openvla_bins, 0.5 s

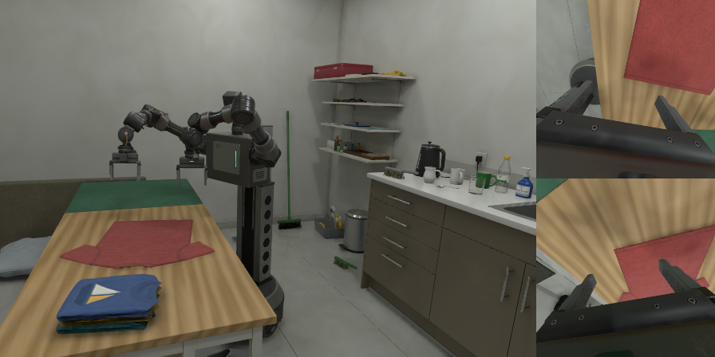R -685 -1 1720, 0 100 -4, 99 0 15, 110. L -356 20 1683, -4 98 21, -99 0 -15, 110. Base. Camera 592, 4 -98 -21

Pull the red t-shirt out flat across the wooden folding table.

125 141 119 129 128 127 243 124 139 133 128 128 128 243 128 128 128
